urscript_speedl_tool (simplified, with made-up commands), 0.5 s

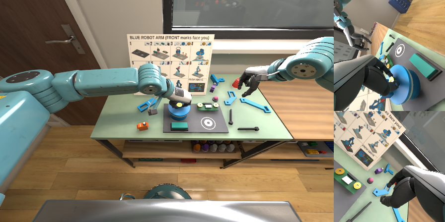R 323 331 353, 0 100 0, 0 0 100, 17, tips 15 24 124, 16 70 125, 6 44 74. L 59 392 323, 2 94 34, -100 3 -5, 7, tips 24 -32 122, 18 -63 124, 6 -45 63. Base. Camera 1274, 0 80 59, 100 0 0

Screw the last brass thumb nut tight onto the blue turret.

right: speedl(in_tool([0.000, 0.000, 0.000, 0.00, 0.00, 0.00]), a=5)
right: rq_move(210)
right: set_thumb([0.000, 0.000, 0.000])
right: set_index([0.000, 0.000, 0.000])
right: set_middle([0.000, 0.000, 0.000])
left: speedl(in_tool([0.000, 0.000, 0.000, 0.00, 0.00, 0.00]), a=5)
left: rq_move(185)
left: set_thumb([-0.023, 0.033, 0.009])
left: set_index([-0.007, -0.028, 0.006])
left: set_middle([0.000, 0.002, 0.018])
set_base([0.000, 0.000, 0.000])
